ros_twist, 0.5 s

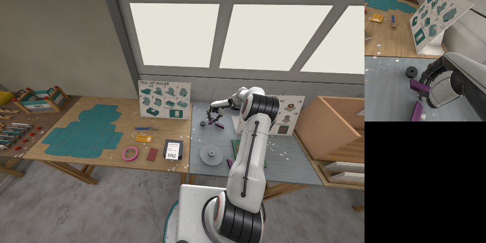R 709 -25 50, -23 12 -97, 53 85 -2, 17, tips 22 48 176, 33 86 178, 9 86 178, -14 57 86, -30 57 77. Base. Camera 21 163 799, 65 6 -76, 9 -100 0

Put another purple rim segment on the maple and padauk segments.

twist: {linear: {x: -0.117, y: -0.145, z: 0.101}, angular: {x: 0.01, y: 0.00, z: -0.60}}
gripper: {position: 0.002}
thumb: {thumb_x: 0.001, thumb_y: 0.002, thumb_z: 0.000}
index: {index_x: 0.000, index_y: 0.000, index_z: 0.000}
middle: {middle_x: 0.000, middle_y: 0.000, middle_z: 0.000}
ring: {ring_x: -0.002, ring_y: 0.004, ring_z: -0.007}
little: {little_x: -0.002, little_y: 0.003, little_z: -0.007}
cmd_vel: {linear: {x: 0.000, y: 0.000}, angular: {z: 0.000}}
